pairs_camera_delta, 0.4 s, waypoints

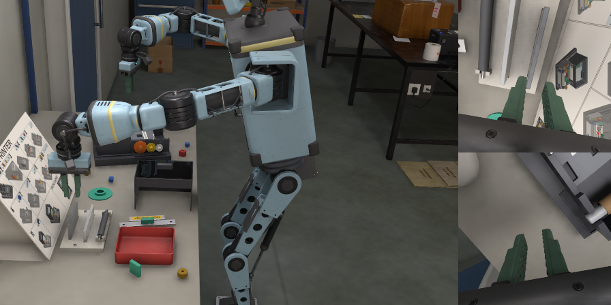R -395 -253 2189, -7 90 44, -21 41 -88, 21. L -459 117 1606, -6 90 44, -100 -3 -8, 21. Base. Camera 959, 7 -90 -44

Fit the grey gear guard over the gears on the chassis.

R: position x=+0 y=+0 z=+0 | L: position x=+1 y=+52 z=+23 rotation rx=-0.1 ry=+0.0 rz=+0.6 grip=+6 | base forward=+0 left=+0 turn_left=+0.0
